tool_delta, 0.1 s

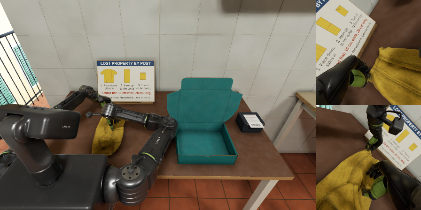R -276 719 763, -2 100 2, -15 -2 99, 42, tips 15 18 124, 21 75 125, 4 75 125, -13 76 122, -27 77 109. L -352 740 931, -2 100 -4, -62 -5 -79, 0, tips 14 -50 120, 20 -58 125, 4 -53 123, -13 -52 122, -28 -53 109. Base. Camera 1572, 0 60 80, 100 1 0

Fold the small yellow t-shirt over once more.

R499501504500500500498t500501500i500500500m500500500r500498500l500498500 L500500500t507471480i500524489m501508496r500500500
